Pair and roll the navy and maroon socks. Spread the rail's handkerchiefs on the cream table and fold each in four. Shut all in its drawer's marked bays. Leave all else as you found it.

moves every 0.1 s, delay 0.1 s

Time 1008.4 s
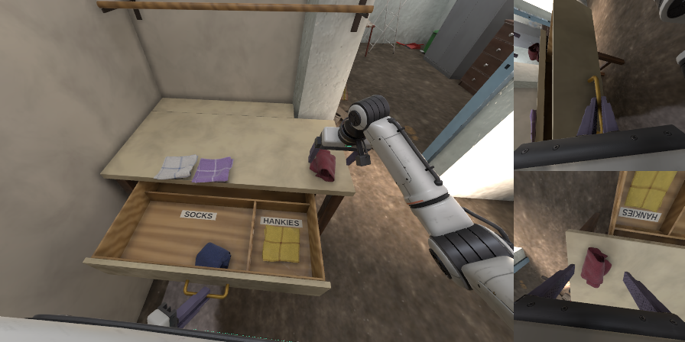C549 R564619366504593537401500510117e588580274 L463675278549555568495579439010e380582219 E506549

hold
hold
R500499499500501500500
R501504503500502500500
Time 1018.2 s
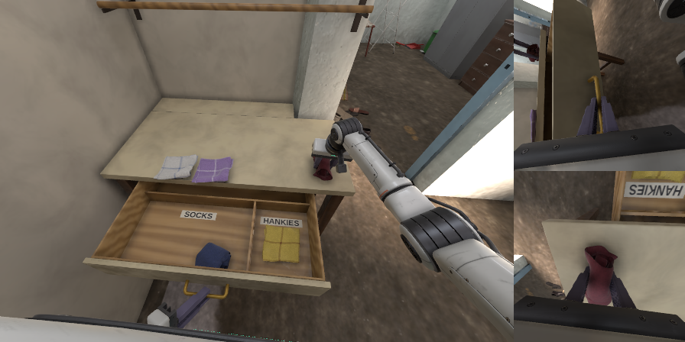C549 R567641379508593537402500521041e577578281 L463675278549555568495579439010e380582219 E506549

hold
R500500499500500500490
R500500499500500500490
R500500499500500500490
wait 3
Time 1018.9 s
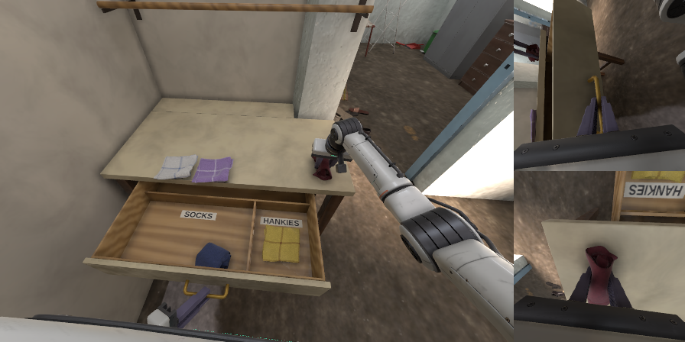C549 R567641379508593537402500521032e577578281 L463675278549555568495579439010e380582219 E506549

hold
hold
hold
hold
hold
hold
hold
R500500500
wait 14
R500499500
R501496499
R501492499500500500497
R500489499500500500496
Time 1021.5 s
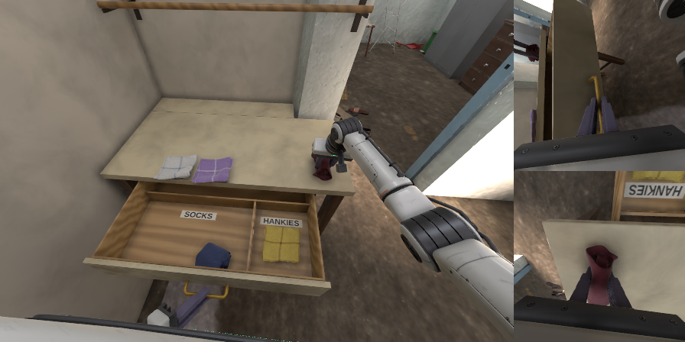C549 R567640379508593537402500521032e577578281 L463675278549555568495579439010e380582219 E506549

R500485499500500500509
R499483497
R497482495
R495482490
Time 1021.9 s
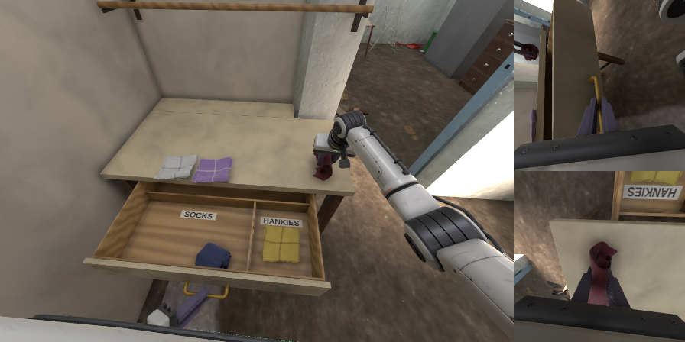C549 R567635378508593537402500521032e578577280 L463675278549555568495579439010e380582219 E506549

R493482486e511503494
R493484485e510503495
R493487487
R496492493
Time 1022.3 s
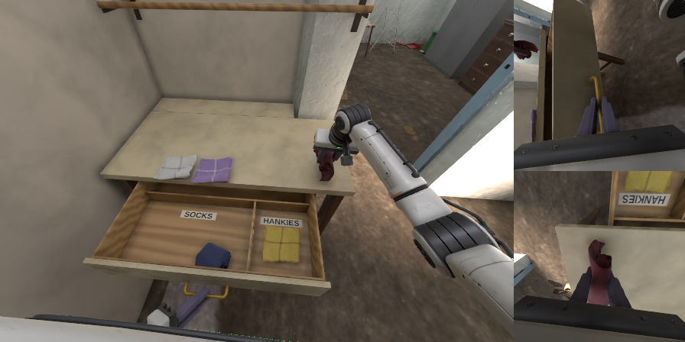C549 R564628374508593537402500521032e582579278 L463674278549555568495579439010e380582219 E506549

hold
R499499499
hold
hold
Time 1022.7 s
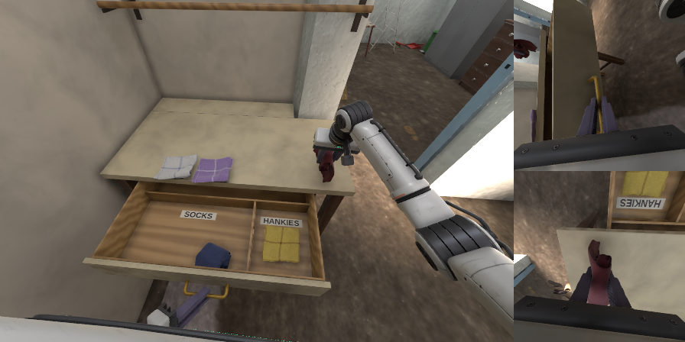C549 R563625371508593537402500521032e583579278 L463674278549555568495579439010e380582219 E506549

hold
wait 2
R493498496500496500500
R486496492500493500500
R482495489500492500500
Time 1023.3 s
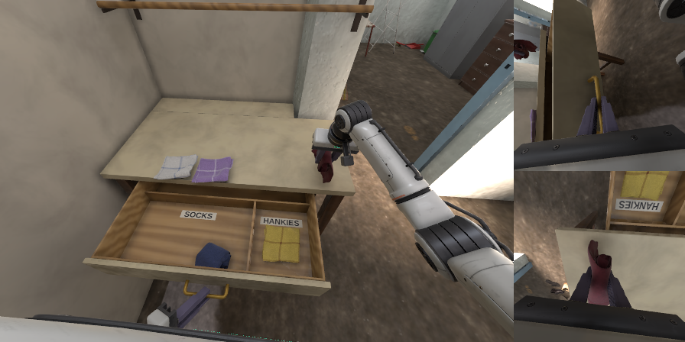C549 R561625370506593537401500517032e583579277 L463674278549555568495579439010e380582219 E506549

R480495488500491500500
R479495487500490500500
R477496487500490500500
R476497486500490500500
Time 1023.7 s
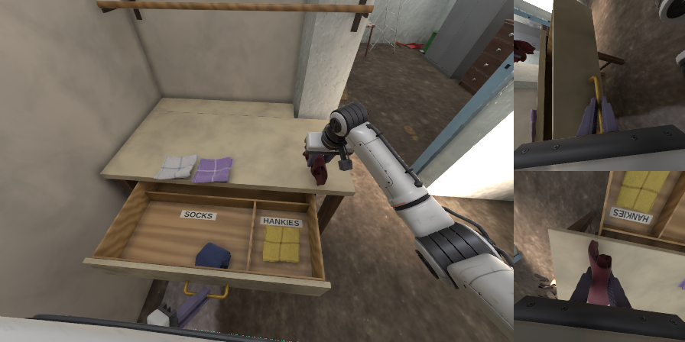C549 R552623365501593537400500503032e583582276 L463674278549555568495579439010e380582219 E506549

R474497485500489500500
R473497485500488500500
R472497484500487500500
R471498483500487500500
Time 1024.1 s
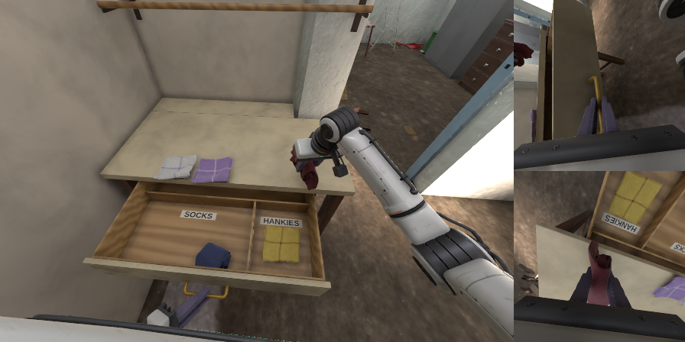C549 R542622360496593537401500488032e582584274 L463674278549555568495579439010e380582219 E506549

R471499483500487501500
R470499482499486500500
R469499482500485500500
R467500482500486501500
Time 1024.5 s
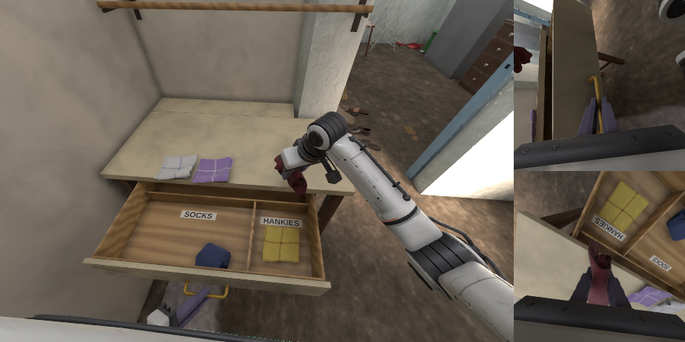C549 R527621351487593535406500465032e580586273 L463674278549555568495579439010e380582219 E506549

R466502481500486501500
R465502480500486500500
R464505479500485500500
R463507478501485501500
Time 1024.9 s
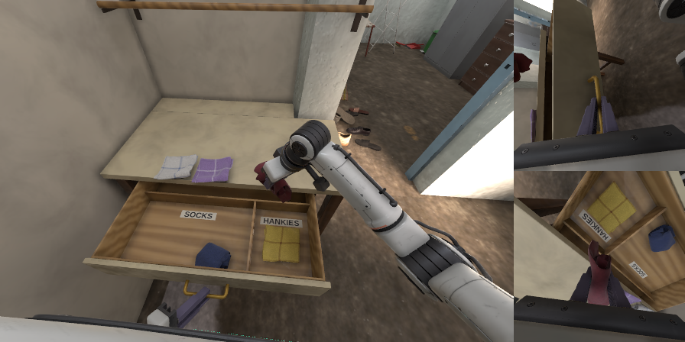C549 R512622343479593532416500446032e576588273 L463674278549555568495579439010e380582219 E506549

R463509478501486501500
R462511479501485501500
R463513480500485501500
R465515480500485501500
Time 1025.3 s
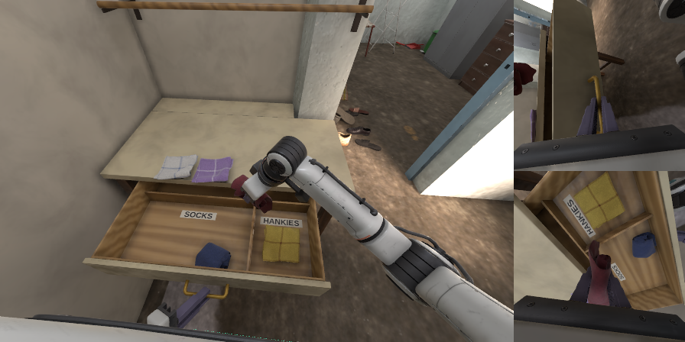C549 R495627334472592527431500428032e571590272 L463674278549555568495579439010e380582219 E506549

R467516481501485501500
R470517482501485501500
R472518484500486501500
R474524486500489501500
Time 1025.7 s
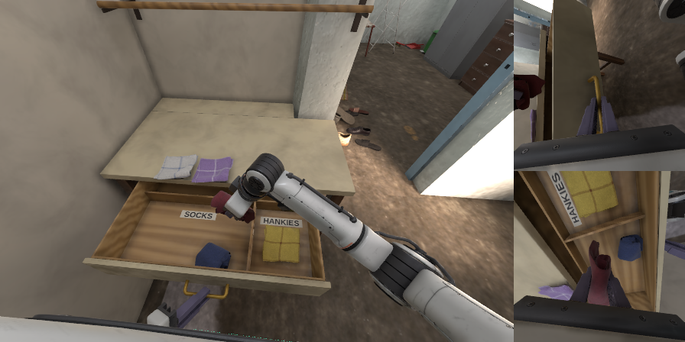C549 R481634326465591521449500414032e565592271 L463674278549555568495579439010e380582219 E506549

R474531486500491501500
R477536487500491500500
R479538489501491500500
R485535492501492500500
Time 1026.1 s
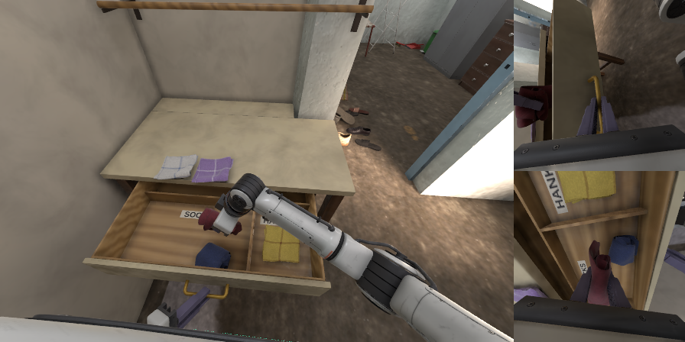C549 R470649320462591515462499407032e558594268 L463674278549555568495579439010e380582219 E506549

R492530495500493500500
R497524500
R501521503
R502517505
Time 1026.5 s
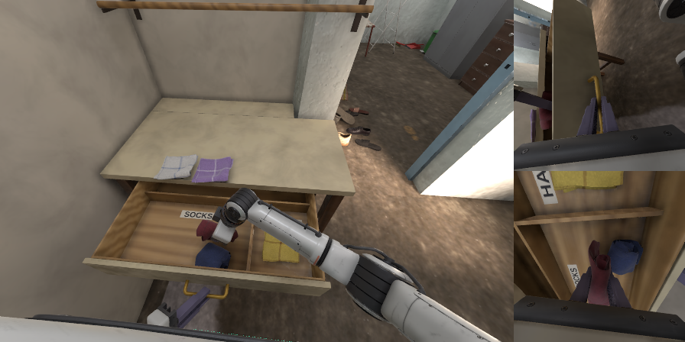C549 R467662319461591512470499405032e554595267 L463674278549555568495579439010e380582219 E506549

R502514507
R502512508
R503511508
R503510508
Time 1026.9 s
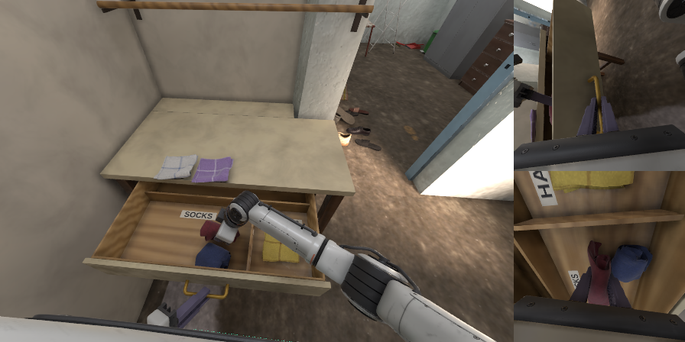C549 R468668322461591512470499405032e551594267 L463674278549555568495579439010e380582219 E506549

R502509508
R502508508
R502508507501500500500
R502507506
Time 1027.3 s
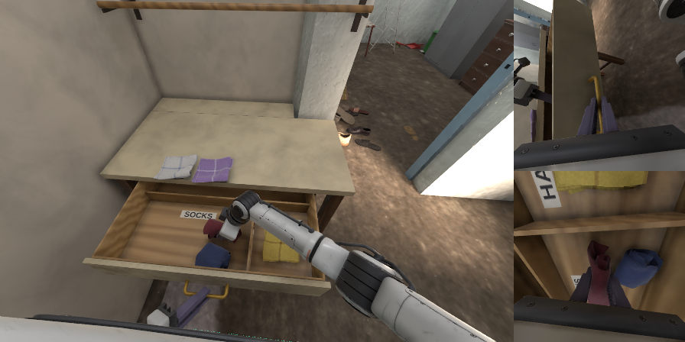C549 R469673326461591512470499405032e549593268 L463674278549555568495579439010e380582219 E506549

R502507506
R502506505
R502506504
R501505504
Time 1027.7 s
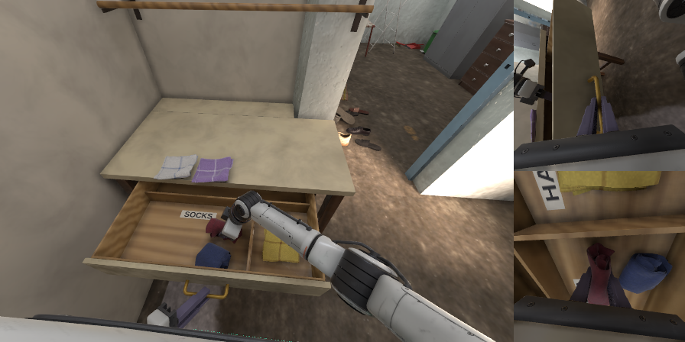C549 R470676328461591512470500405032e547592268 L463674278549555568495579439010e380582219 E506549

R501504504
R501504504
R501503503
hold
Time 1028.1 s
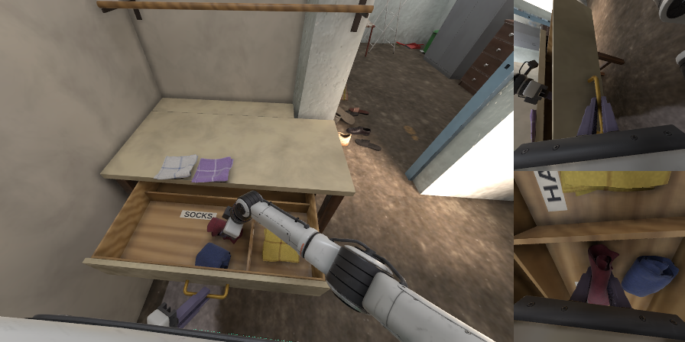C549 R470678330461591512470500405032e544591269 L463674278549555568495579439010e380582219 E506549

hold
hold
L500500500500500500500
hold
R500501500
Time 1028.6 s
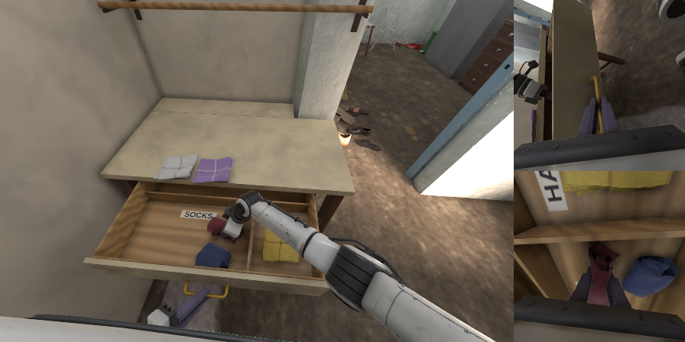C549 R471678330461591512470500405032e544591270 L463674278549555568495579439010e380582220 E506549

hold
R500500500500500500506 L499500498
R499500500 L497500496
R499501499500500500512 L496500495500501501508
hold
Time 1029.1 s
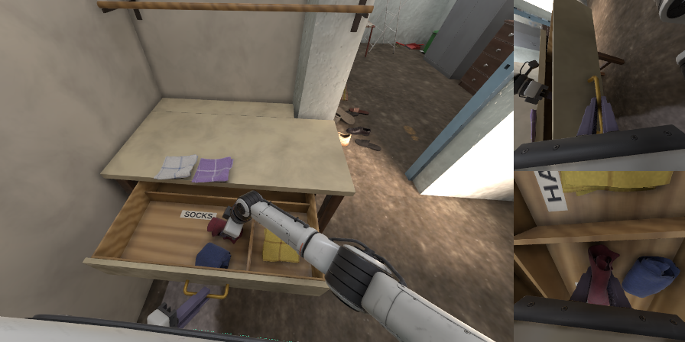C549 R470678330461591512470500405032e544591269 L463674278549555568495579439010e380582219 E506549

R500500498500500500507 L496500495499501501510
R500500498 L496500495499501501503
R499500498500500500506
R499500499
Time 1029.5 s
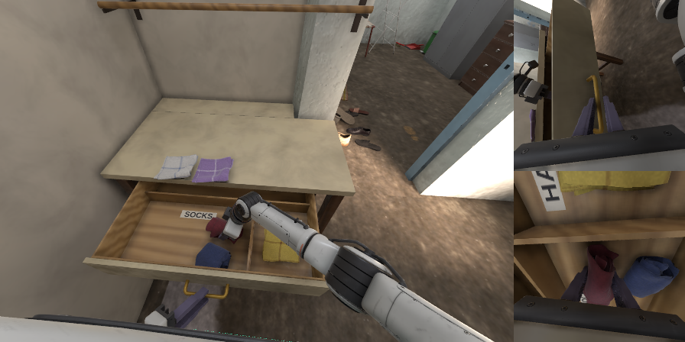C549 R470679330461591512470500405051e544591269 L462674277549556567494579439020e380581220 E506549

R500500499500500500507
R500500498 L500500500500500500506
R500501498500500500506 L500501499499501500514
R499500498
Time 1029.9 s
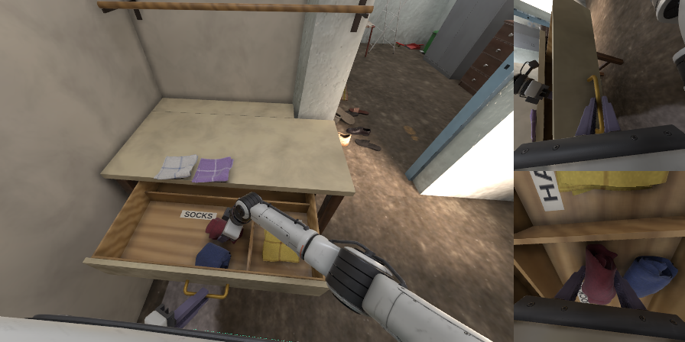C549 R470679329461591512470500405064e545591269 L462674277549556567494579439014e380581220 E506549

R499500499
hold
hold
hold
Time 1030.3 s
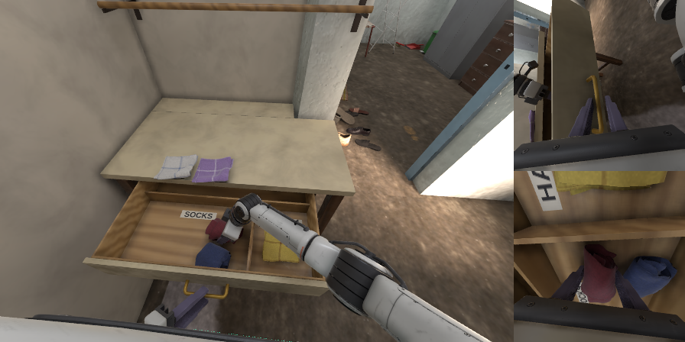C549 R470679328461591512470500405070e545592268 L462674277550556566493578438028e379581220 E506549

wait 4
R500497499 L500500498
R501494499 L499499496
R503492499500500499500 L498498495
R504490498 L498498496
